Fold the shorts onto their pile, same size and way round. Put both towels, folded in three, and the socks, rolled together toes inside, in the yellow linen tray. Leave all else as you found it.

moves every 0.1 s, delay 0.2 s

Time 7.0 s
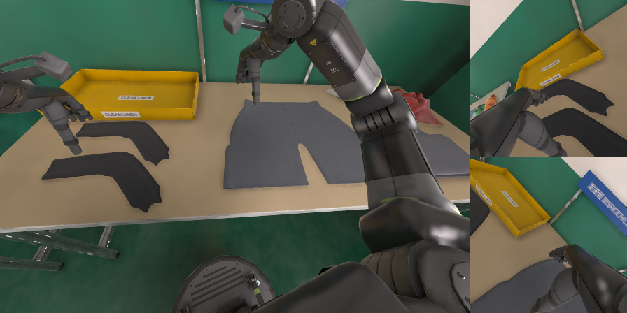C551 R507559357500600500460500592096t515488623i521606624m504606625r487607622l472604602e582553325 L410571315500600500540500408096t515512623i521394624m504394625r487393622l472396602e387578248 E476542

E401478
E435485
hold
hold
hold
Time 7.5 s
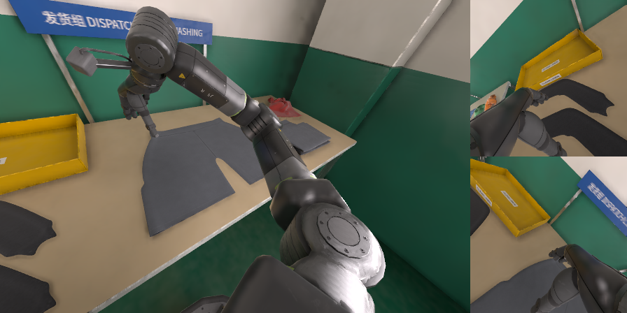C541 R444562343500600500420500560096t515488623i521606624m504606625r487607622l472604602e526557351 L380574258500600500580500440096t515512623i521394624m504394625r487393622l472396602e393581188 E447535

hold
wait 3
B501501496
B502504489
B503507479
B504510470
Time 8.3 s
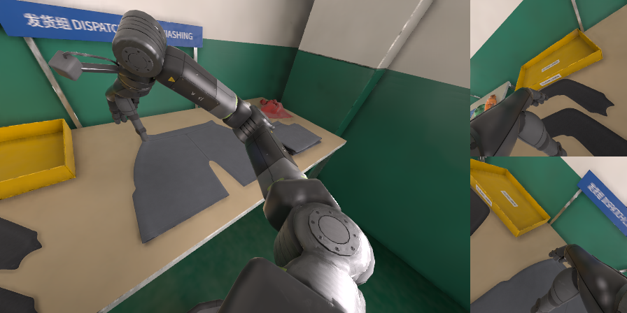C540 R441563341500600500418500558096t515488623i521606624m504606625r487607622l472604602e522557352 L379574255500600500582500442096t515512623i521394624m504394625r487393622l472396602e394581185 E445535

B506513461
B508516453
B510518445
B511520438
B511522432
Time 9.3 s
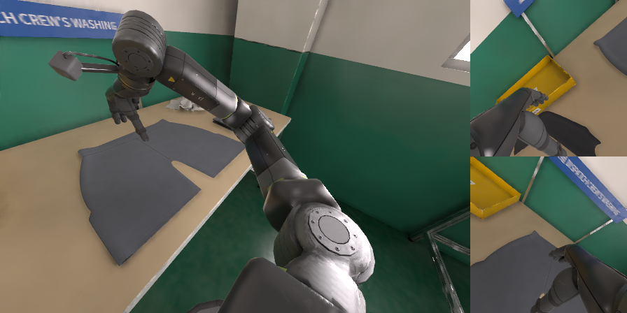C540 R441563341500600500419500558096t515488623i521606624m504606625r487607622l472604602e522557352 L379574255500600500582500442096t515512623i521394624m504394625r487393622l472396602e394581185 E445535

B515528413
B515528414
B515528413
B515526417
B514525422
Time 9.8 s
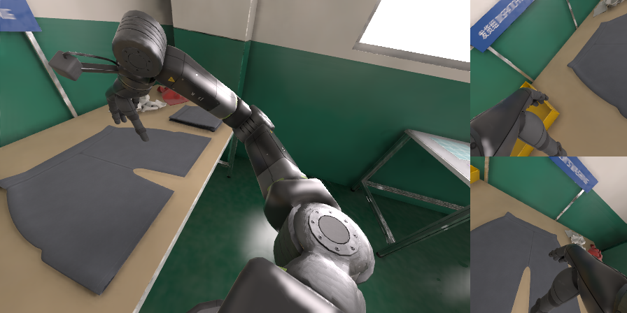C540 R441563341500600500419500558096t515488623i521606624m504606625r487607622l472604602e522557352 L379574255500600500582500442096t515512623i521394624m504394625r487393622l472396602e395581185 E445535

B513524425
B512523430
B511521436
B509519444
B508516450
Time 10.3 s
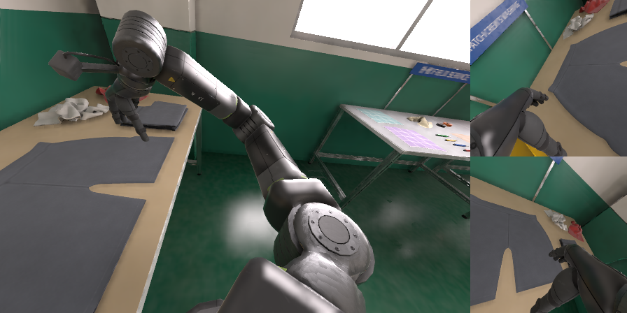C540 R441563341500600500419500558096t515488623i521606624m504606625r487607622l472604602e522557352 L379574255500600500582500442096t515512623i521394624m504394625r487393622l472396602e395581185 E445535

B507513459
B505510468
B503508477
B502505486
hold
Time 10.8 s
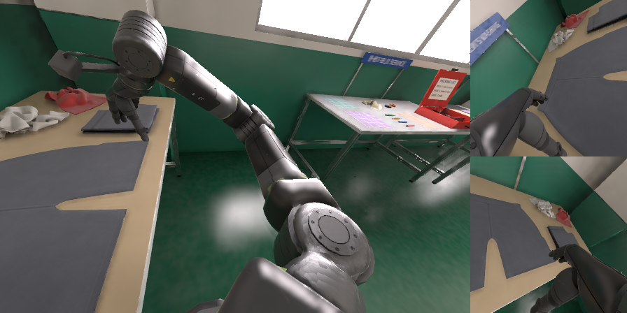C540 R441563341500600500418500558096t515488623i521606624m504606625r487607622l472604602e523557352 L380574255500600500582500442096t515512623i521394624m504394625r487393622l472396602e394581186 E445535

hold
hold
hold
hold
hold
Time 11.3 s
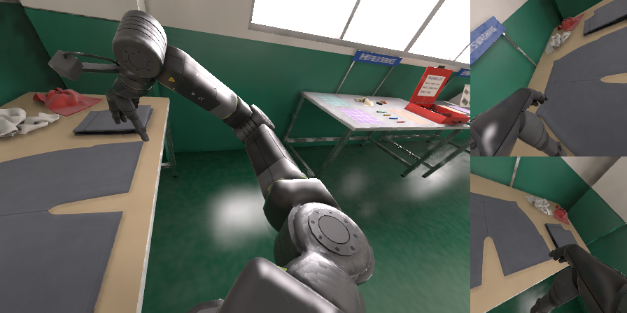C540 R441563341500600500419500558096t515488623i521606624m504606625r487607622l472604602e522557352 L379574255500600500582500442096t515512623i521394624m504394625r487393622l472396602e395581185 E445535

E511502
E535505
E569509
E603512
E630515
E644517
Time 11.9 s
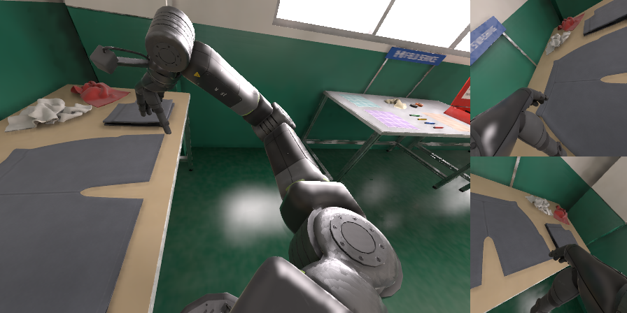C543 R459562349500600500429500570096t515488623i521606624m504606625r487607622l472604602e542556347 L385573274500600500571500430096t515512623i521394624m504394625r487393622l472396602e389580203 E454536

E643517
E626515
E597512
E560507
hold
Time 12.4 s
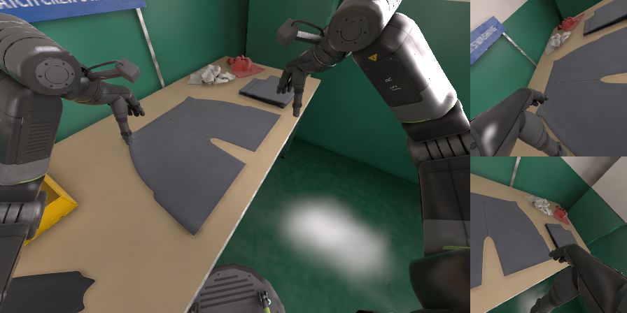C551 R546559349500600500490500600096t515488623i521606624m504606625r487607622l472604602e608554294 L441571338500600500510500400096t515512623i521394624m504394625r487393622l472396602e398578282 E494541

hold
hold
hold
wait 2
R490500495500502500500t500502501i500498501m500497500r500497500l500498501e498495502 L497499502500502500500t500498501i500502501m500503500r500503500l500502501
R479501490500503500500t500508501i500492501m500492500r500492500l500494503e496488504 L495499506500504500500t500492501i500508501m500508500r500509500l500506503e491495497
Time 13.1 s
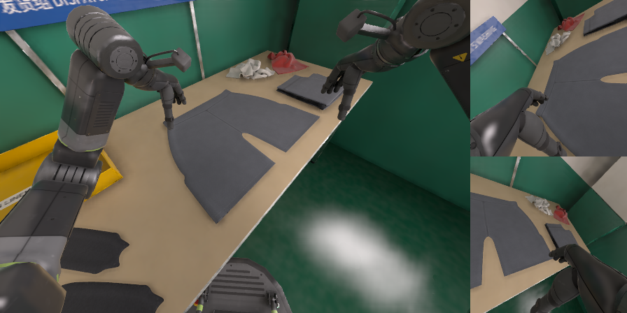C552 R563559341500600500505500600096t515488623i521606624m504606625r487607622l472604602e616553278 L457570346500600500495500400096t515512623i521394624m504394625r487393622l472396602e407577297 E503542

R466502485500505500500t500511501i500489501m500488500r500488500l500492504e492480507 L491500511500506500500t500489501i500511501m500512500r500512500l500508504e485491494
R458505481500506500500t500512500i500487500m500488500r500488500e488473510 L489501514500508500500t500488500i500513500m500512500r500512500e482489493
R454507480500508500500t500512500i500489500m500488500r500488500l501495502e484468512 L488502516500509499500t500488500i500511500m500512500r500512500l501504502e482490492
R455510479500508500500t500513500i500488500m500488500r500488500l501493503e480467512 L488504516501509499500t500488500i500512500m500512500r500512500l501507503e487495493
R457511479500508500500t500512500i500489500m500488500r500489500l500489503e476467513 L488505516501509500500t500488500i500511500m500512500r500511500l500512503
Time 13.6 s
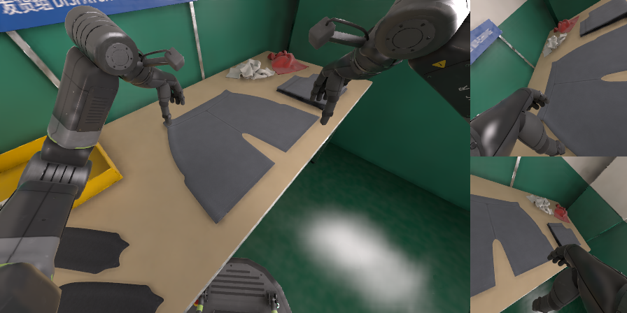C552 R551561336500600500512500599080t515499624i521594625m504595625r488595622l472597606e613546281 L455571351500600499487499401080t515501624i521406625m504405625r488405622l472403606e402574295 E503542

R459513479500507500500t500509500i500496500m500499500r500495500l500490502e472471514 L489506516500509500500t500491500i500504500m500501500r500505500
R460515479500507500500t500501500i500499500m500499500l500497500e470469513 L489508516500509500500t500499500i500501500m500501500l500502500
R461515480500508500500t500501500i500498500m500498500r500498500l500496500e465471513 L490508516501509500500t500499500i500501500m500501500r500502500l500503500
R463517479500508501500t501513498i500491499m500493499l500497500e462472511 L489509515501509500500t501488499i500508499m500506499
R464518479500508501500t500501500i500498500m500498500l500498500e460479512 L489509515501509500500t500499500i500502500m500502500l500502500
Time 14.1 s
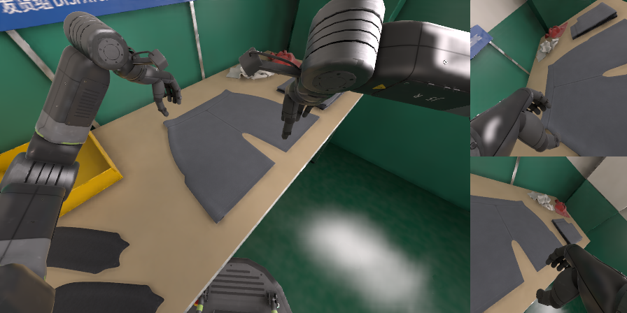C552 R530567326500600500525500597054t515514624i521582625m504584625r488582622l472585609e601529287 L449574360500600499471499404054t515486624i521418625m504416625r488418622l472415609e398573292 E503542

R465519478500507500500t500505500i500497500m500498500l500499500e458481511 L490511515500509500500t500494500i500503500m500502500l500501500
R466519478500507500500t499494501i500504501m500501501e454484510 L490511516500509500500t499505500i500497500
R468520478500508500500i500502500e454484507 L490512516500509500500
R469520478500508501500e453489506 L490512516501509500500i500498500e506505503
R471522478500507501500e456498507 L491514515501509500500
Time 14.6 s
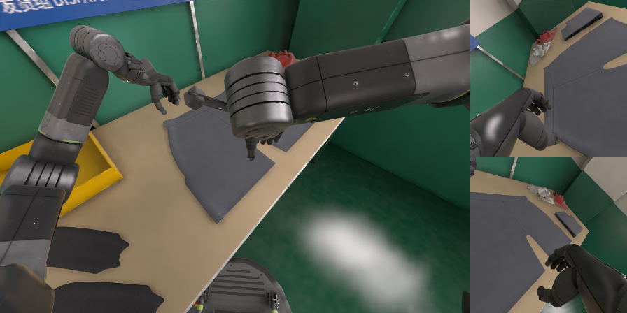C552 R511577315501600500538500593045t515518624i521577625m504579625r488580622l472582609e580518293 L443580368500600499456499410045t515482624i521423625m504421625r488420622l472417609e398574292 E503542

R472524478500507500500 L491518515501510500500
R473526478500507500500 L491521515500510500500
R475529479500507500500e460532514 L491528514500509500500
R478529481500506501500e467541514 L491529513500508500500
R481527483499505501500e472536510 L492528512501507500500
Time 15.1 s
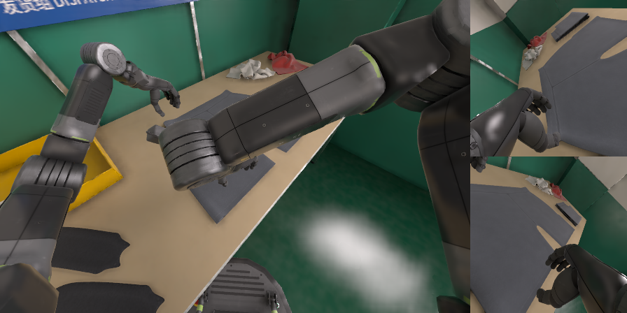C552 R496590305501600501550499587050t515515624i521579625m504580626r488580622l472582609e557518296 L438589377500600500441500419050t515485624i521421625m504421625r488420622l472418609e401576293 E503542

R486519487500503500500e478526505 L495519509501505500500
R491514489500502500500e486527505 L497515505501504501500
R496507494e495519504 L499507502
hold
L501498499500500500500
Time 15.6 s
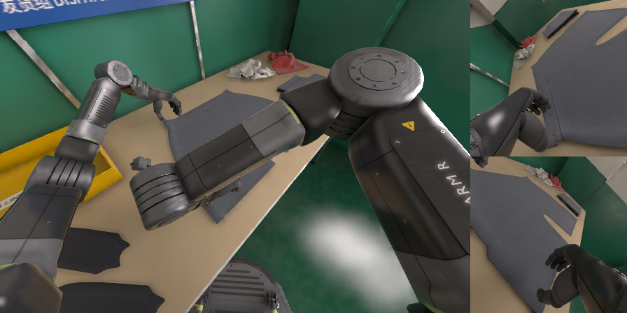C552 R487602297500600500557500582050t515515624i521579625m504580626r488580622l472582609e544534301 L434602382500600500432500426050t515485624i521421625m504421625r488420622l472418609e405578294 E503542

hold
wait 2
R501499499
R502498498 L502497498
hold
hold
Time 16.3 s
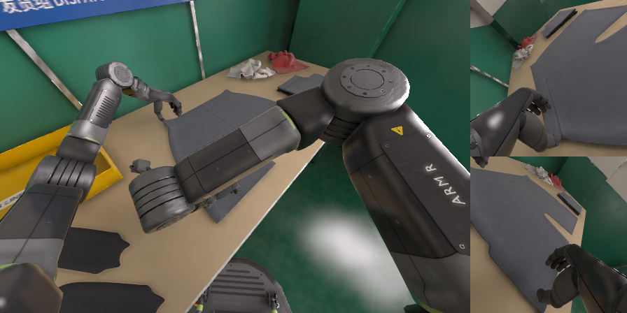C552 R487602297500600500557500582050t515515624i521579625m504580626r488580622l472582609e543536301 L434603382500600500432500427050t515485624i521421625m504421625r488420622l472418609e405578294 E503542

hold
hold
R501501500500501500500 L502500500
R501503500 L502502500
R501505499 L503504500
R500505499 L503505500
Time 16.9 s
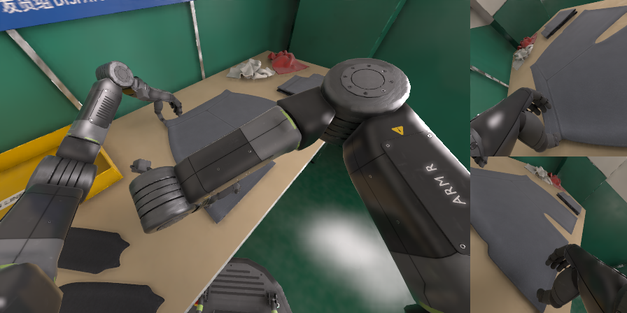C552 R487603297500600500558500582050t515515624i521579625m504580626r488580622l472582609e544536301 L435603382500600500432500427050t515485624i521421625m504421625r488420622l472418609e405578294 E503542

R500504499 L503504500
R501504499 L502504500
R501504499 L501504499
R501505499e500511502 L501504499
R501504500e502516503 L501503499
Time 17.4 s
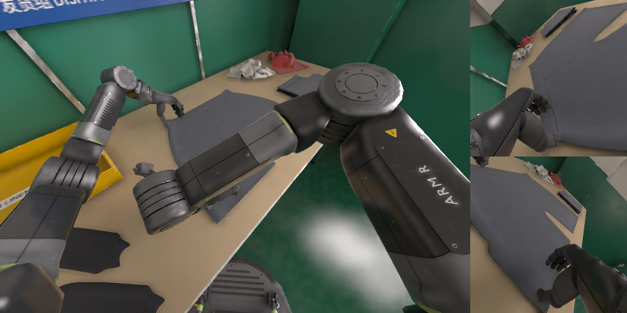C552 R487605297500600500558500582050t515515624i521579625m504580626r488580622l472582609e543537302 L436606383500600500432500427050t515485624i521421625m504421625r488420622l472418609e406579294 E503542

R501505499e502516503 L501504499
R501504499e500510501 L501504499
R501505499 L501504499
R501505499 L501504499
R501505499 L501505499
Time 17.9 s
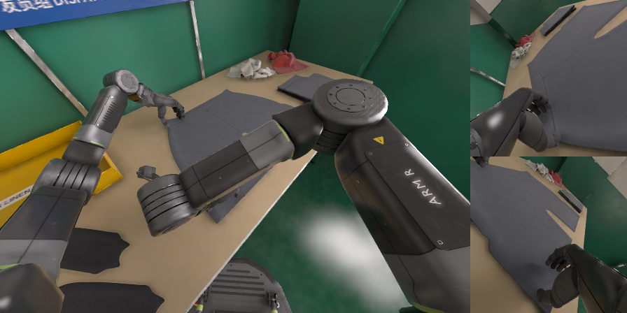C552 R487608297500600500558500582050t515515624i521579625m504580626r488580622l472582609e543543302 L436608383500600500432500427050t515485624i521421625m504421625r488420622l472418609e406581294 E503542

R501505499 L500504499
R501504499e500511501 L500504499
R500505499e502516502 L501504499
R501505499e501515501 L501504499
R501499499m500499500e500497500 L501499499
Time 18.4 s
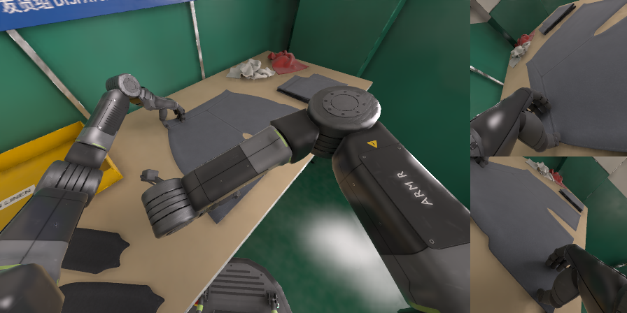C552 R487611297500600500558500582050t515515624i521579625m504580626r488580622l472582609e543546303 L436611383500600500432500427050t515485624i521421625m504421625r488420622l472418609e406582294 E503542

hold
Lm500499501
hold
hold
hold
hold
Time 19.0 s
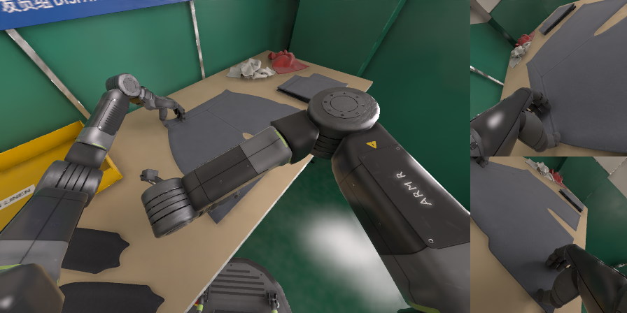C552 R487611297500600500558500582050t515515624i521579625m504580625r488580622l472582609e543547303 L436611383500600500432500427050t515485624i521421625m504421625r488420622l472418609e406582294 E503542

R500500499 Lm500498500
R500501499i500501500 L500501499
hold
R501501499 L501501499
L501502499m499498501
R501502499m500499500
Rt501499500
hold
L500503499t500501501
hold
Lt501501501
hold
Rt501500500 Lt501500500m500498501l500499500
Rt500505500i500495500m500495500r500495500l500496500 L501503499t500495499i500505500m500504500r500505500l500504500
R501501500
R502501501r500495500l500496500 L502502500t500495500m500505500r500505500
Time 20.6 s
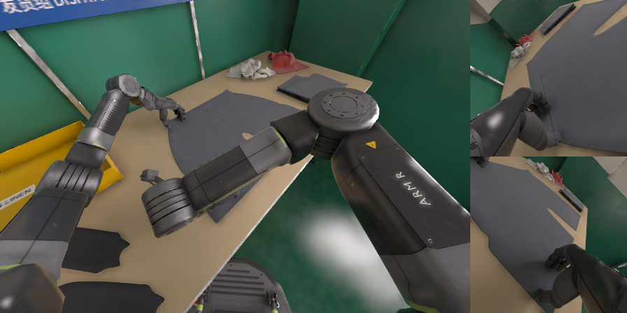C552 R487611297500600500558500582050t515514624i521579625m504579625r488580622l472582609e543547303 L435611383500600501432501427049t515485625i521421625m504421625r488420622l472417609e406582294 E503542

Rt500504500i500495500m500495500r500495500l500496500 L502502500t500496500i500505500m500504500r500505500l500504500
R502502500t500504500i500495500r500495500l500495500 L502502500t500496500i500505500m500504500r500505500l500504500
R502502500t500504500m500496500r500495500 L501502500t500496500i500505500m500504501r500505500l500504500
R502501500t500505500i500495500m500495500r500495500l500495500 L501502500t500496500i500505500m500504501r500505500l500504500
R502501501t500505500i500495500r500495500l500495500 L501503500t500496500i500505500m500504500r500505500l500504500
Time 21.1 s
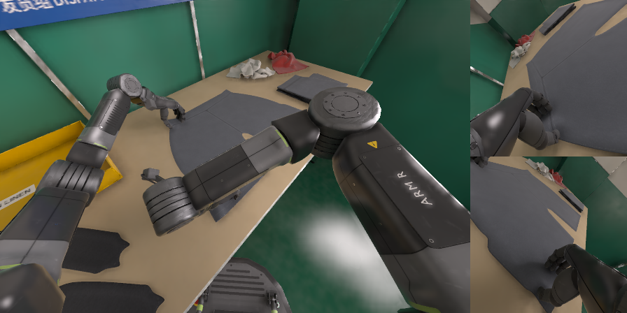C552 R487611298500600500558500582040t515519624i521573625m504574625r488572622l472575609e544547303 L436611384500600500432501427039t515481624i521426625m504427625r488428622l472424609e406582294 E503542

R502502501t500505500i500495500m500495500r500495500l500495500 L501503500t500495500i500505500m500505500r500505500l500505500
Rt500505500i500495500m500495500r500495500l500495500 L501503500t500495500i500506500m500505500r500505500l500505500
R502502500t500506500i500494500r500495500l500494500 L501503500t500495500i500506500r500505500l500506500
R502502501t500506500i500494500m500495500r500495500l500494500 L502503501t499495500i500506500m500505500r500505500l501506500
Rt500506500i500494500m500495500r500495500l501494500 Lt499494500i500506500r500505500l501506500
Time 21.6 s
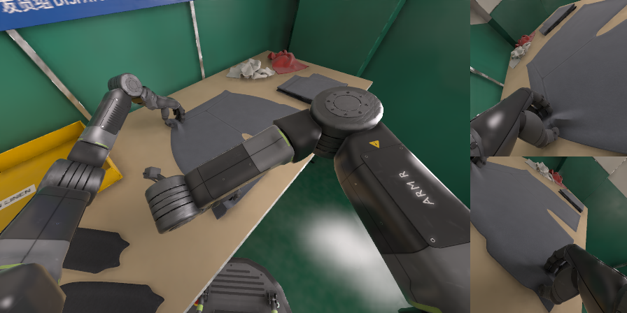C552 R488611299500600500558500582030t515523625i521569626m504569625r488565622l472568609e544546303 L437611384500600501432501427030t515477625i521431626m504432625r488435622l472430610e407582295 E503542

R502502500t500506500i500493500m500495500r500495500l501494500 L501503500t499494499i500507499m500504500r500505500l500506500
R502502500t500506500i500493500m500495500r500494500l500494500 L501503500t499494499i500507499m500504500r500505500l500506500
R502502500t500506499i500492499m500495500r500494500l500494500 L501503500t499494499i500507499m500504500r500506500l500506500
Rt500506499i500492499m500495500r500494500l500494500 Lm500504501r500506500l500506500
R501502499t500506500i500492499m500495500r500494500l500494500 L500503499t500495500i500505500m500504501r500506500l500506500
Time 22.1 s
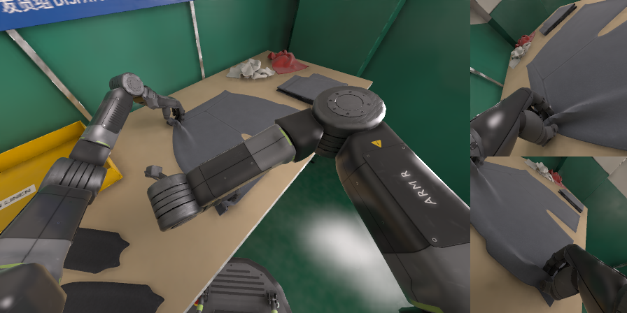C552 R488611300500600501558499582014t515532625i521561626m504561625r488557622l473558609e545546303 L437611385500600501432501427015t515470624i521440626m504439625r488443622l472440610e408581295 E503542

Rm500495500r500494499l500494500 Lt500495500i500505500m500504501r500506500l500506500
Rt500502499i499499499m500494499 Lt500495500i500505500m500504500l500506500
Rm500493499 Lt499493499i500506499m500505500
R501502498t500507498i499496499m500498499r500500501l501501500 Lt499496499i500507499m500505500r500502499
R501501498t502520495i499489497m500496498r500501500 Lt499497499m500505500
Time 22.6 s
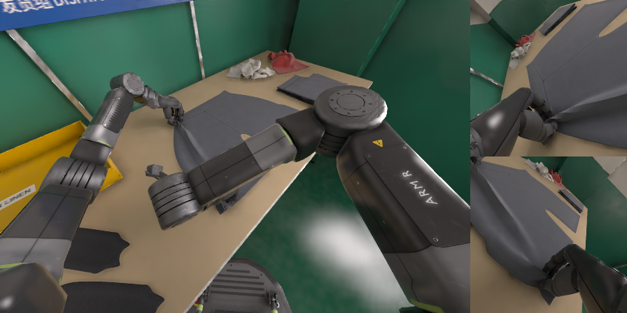C552 R489611300500600501558499582006t515534626i522556626m504556626r487548622l472549610e546546303 L438611385500600501432501427005t516466625i521446626m504445625r487451623l472449610e408581296 E503542

Rt503532488i499483494m500494496 Lt500488497m500502499
Rt504536483i498480491m501490495 Lt501475491i499511495m500505497
Ri498480491 Lt503464484i498517492m500508495
Rr500499500l500499500 Lt503463483i498518491
Ri495482492
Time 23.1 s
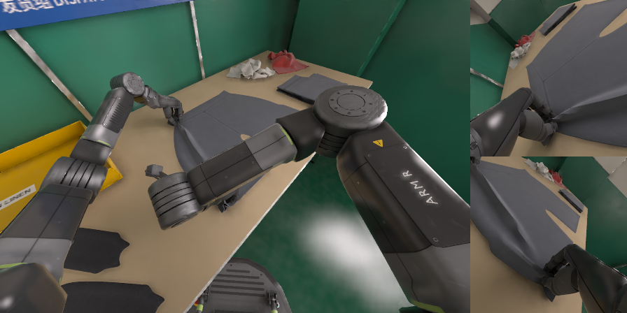C552 R489611300500600500558500582000t514540624i522554626m504555626r487548621l473550610e546546303 L438611385500600501432501427003t516466625i521449626m504448626r487453622l472452610e408581296 E503542

hold
Li499520491
hold
R501500499i498481491 L500502500
R502494500 L501499500
R503486501 L502494501
R504478503 L503488502
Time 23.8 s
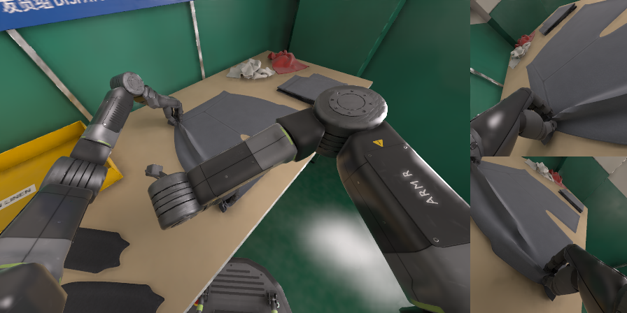C552 R489610300500600500558500582000t513542624i521554626m505556626r487548622l473549610e546546303 L438611385500600500432500427001t516464625i522447626m503448625r487452622l472452610e408581296 E503542

R506473504 L503482502m502509495
R507471506 L504481502
R507472506e510473496 L505483503500499500500
R508473508e512471495 L505484504
R509475509e513472494 L505485504
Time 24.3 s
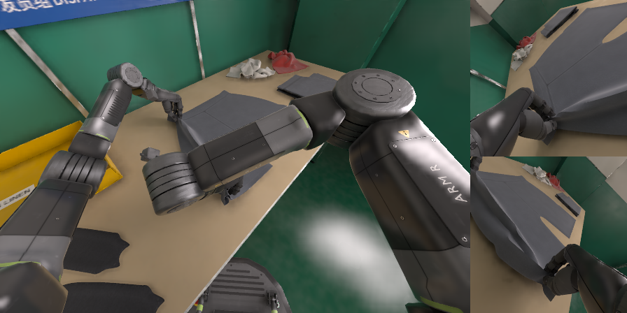C552 R491599302500600500558500582000t513542624i520554626m505556626r487548621l473549610e549540303 L439604387500600500432500427001t516463625i522447626m504448625r487452622l472452610e409578297 E503542

R510475510e513474493 L505485504
R510476511e514472492 L506487504
R511476512e514470489 L506486505
R513477513e515469487 L507487505
R514477514e515473487 L507488505
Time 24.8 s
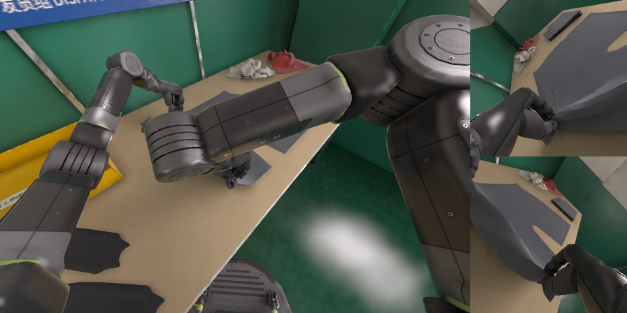C552 R495587307500600500558500582000t513542624i520554626m505555626r487548621l473549610e556525299 L441598389500600500432500426001t516463625i522447626m504448625r487452622l472452610e413573300 E503542

R514478514e517477488 L507488505
R513481513e515485491 L507490505
R512484512 L506492505
R509488509 L505495503
R507492506 L503496502
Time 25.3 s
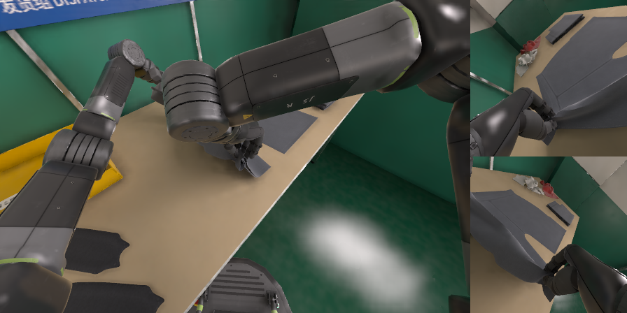C552 R501576315500600500558500582000t513542624i520554626m505555626r487548621l473549610e563512293 L444593393500600500432500426001t516463625i522447626m504448625r487452622l472452610e417568303 E503542

hold
hold
hold
R501499499
hold
B501499500
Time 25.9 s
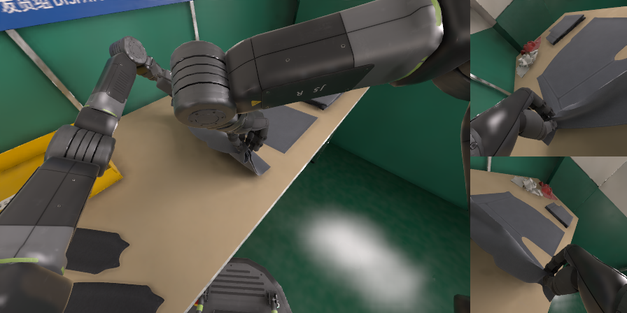C552 R503574317500600500558500582000t513542624i520554626m505555626r487548621l473549610e566511292 L445592394500600500432500426001t516463625i522447626m504448625r487452622l472452610e419566304 E503542

B507494500
B518485500
B530475500
B540467500
B545462499
B546461500
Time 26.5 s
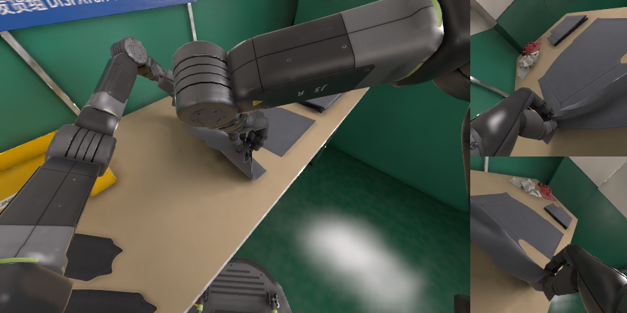C551 R504574318501600500558499582000t513542624i520554626m505555626r487548621l473549610e568512294 L446592394501600500432500426001t516463625i522447626m504448625r487453622l472452610e421566306 E503542

B542465500
L497496496500500500500 B535471500
B524480499
B512490500
hold
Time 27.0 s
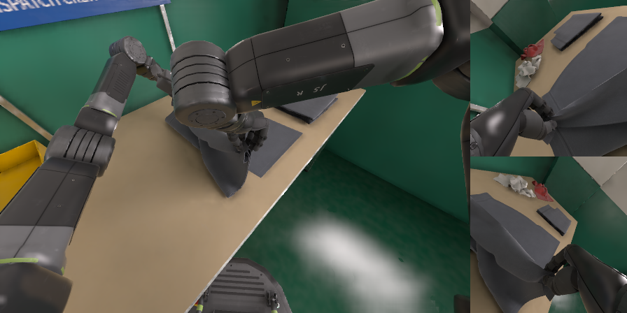C552 R503574317500600500558500582000t513542624i520554626m505555626r487548621l473549610e565511291 L445592393500600499432499426001t516463625i522447626m504448625r487453622l472452610e418566303 E503542

hold
L499499498
hold
hold
hold
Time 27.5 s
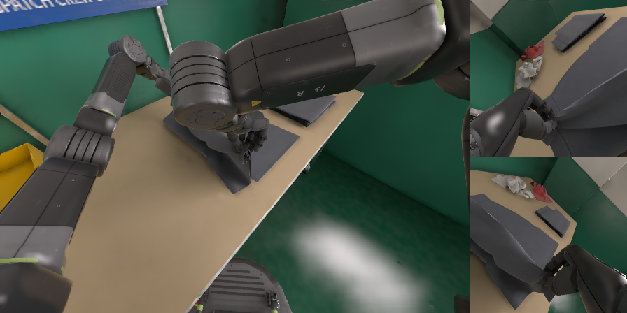C552 R503574317500600500558500582000t513542624i520554626m505555626r487548621l473549610e567511293 L445592393500600500432500426001t516463625i522447626m504448625r487453622l472452610e419566305 E503542

hold
hold
hold
hold
hold
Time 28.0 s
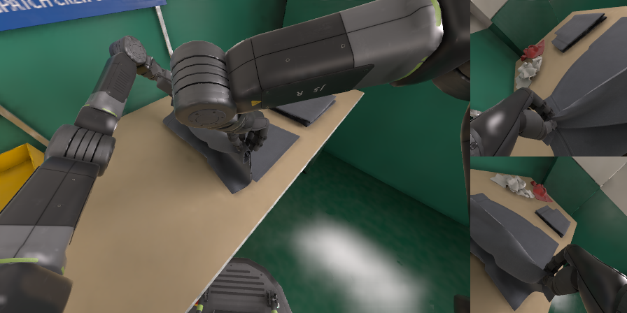C552 R503574317500600500558500582000t513542624i520554626m505555626r487548621l473549610e566511292 L445592393500600499432499426001t516463625i522447626m504448625r487453622l472452610e419565304 E503542

L501498498
L500498497 B501499500
L498498496 B503498500
L497498495 B504496500
L496499494 B505495500
L495499492 B507494500
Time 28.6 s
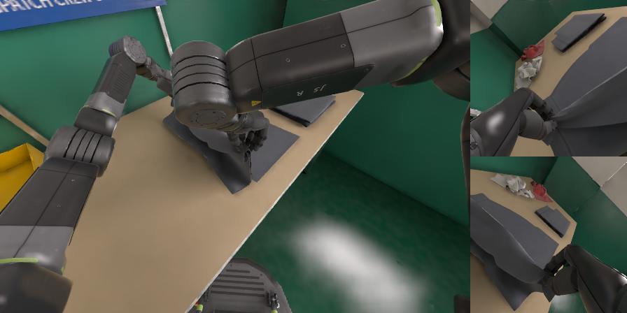C552 R504574317500600500558500582000t513542624i520554626m505555626r487548621l473549610e566511292 L445592393500600499432499426001t516463625i522447626m504448625r487453622l472452610e419566304 E503542

L494498491 B508494500
L493498491 B509493500
L492499490 B510492500
L492497488 B511491500
L491499487 B511490500
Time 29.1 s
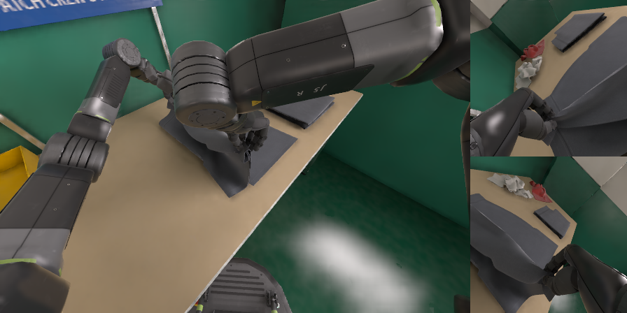C552 R504574317500600500558500582000t513542624i520554626m505555626r487548621l473549610e566511292 L441592390500600499432499426001t516463625i522447626m504448625r487453622l472452610e414569302 E503542

L490498487 B512490500
L489499487 B513490500
L489498486 B513489500
L488499486 B513489500
L489498486 B513489500
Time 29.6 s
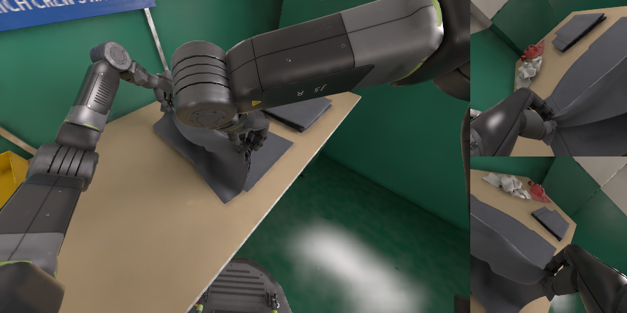C552 R504574317500600500558500582000t513542624i520554626m505555626r487548621l473549610e566511292 L436592384500600500432500426001t516463625i522447626m504448625r487453622l472452610e407573298 E503542

L489498486 B513489500
L489499486 B513489500
L490498487 B513489500
L490499487 B513489500
L490498488 B512490500
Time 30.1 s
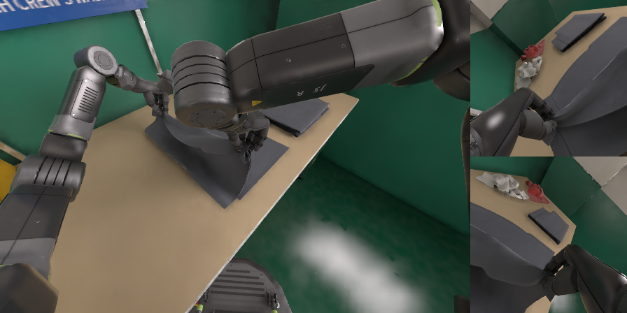C552 R504574317500600500558500582000t513542624i520554626m505555626r487548621l473549610e567511292 L430592377500600500432500426001t516463625i522447626m504448625r487453622l472452610e400576293 E503542

L492498489 B511491500
L491498489 B510492500
L492498489 B510492500
L494499491 B508493500
L495498492 B507494500
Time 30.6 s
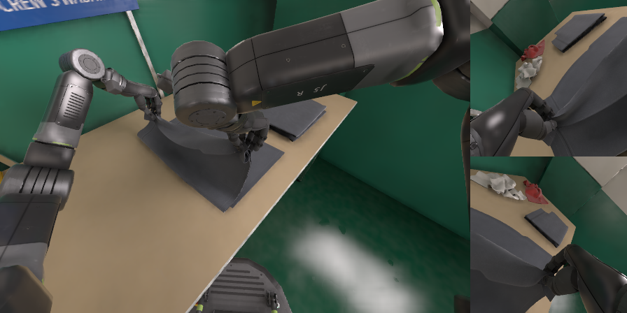C552 R504574317500600500558500582000t513542624i520554626m505555626r487548621l473549610e567511293 L425592372500600500432500426001t516463625i522447626m504448625r487453622l472452610e396577288 E503542

L496499493 B506495500
L496498494 B505496500
L497499496 B503497500
B502498500
hold
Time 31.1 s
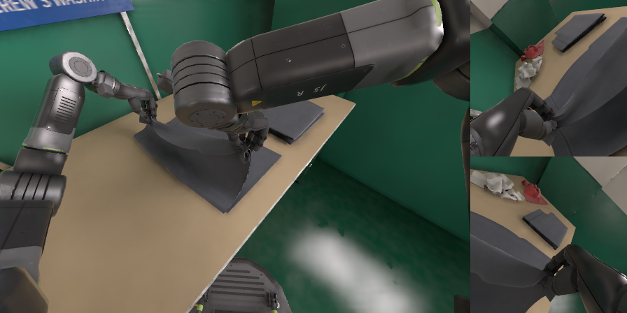C552 R504574317500600500558500582000t513542624i520554626m505555626r487548621l473549610e566511292 L422592368500600499432500426001t516463625i522447626m504448625r487453622l472452610e392578285 E503542

hold
hold
hold
R504502502 L503500501
R508506506 L505501503
R513512511 L508504506
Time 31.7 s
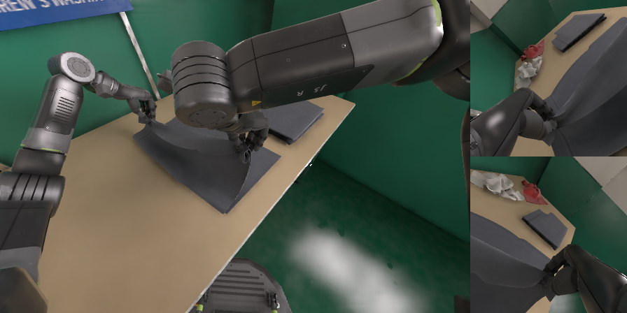C552 R504574317500600500558500582000t513542624i520554626m505555626r487548621l473549610e567511292 L422592368500600499432499426001t516463625i522447626m504448625r487453622l472452610e392578285 E503542

R516515513 L510505509
R517518514 L511507509
R515518513 L510507509
R514519512 L508507507501500500500
R513519512 L508508507501501500500
